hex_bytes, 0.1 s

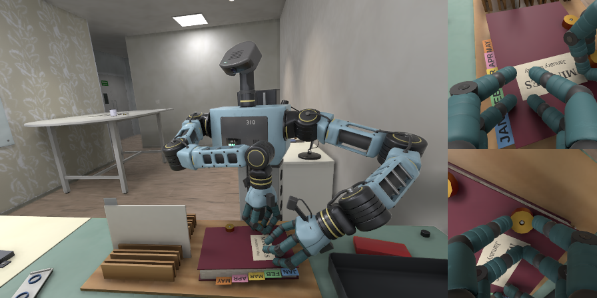R 87 379 543, 0 100 0, 91 0 41, 19, tips 19 -18 130, 19 17 131, -19 5 126, -19 -5 126. L 96 367 434, -74 61 26, 33 0 94, 12, tips 18 14 131, 19 -14 131, -19 -14 131, -19 14 131. Base. Camera 438, -2 24 97, 100 6 0

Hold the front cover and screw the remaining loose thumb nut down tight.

8008008007FE804808D398007AF81680086F82780084F8218007B0822800800800800800800E53800800800800800800800800800800800800800800800
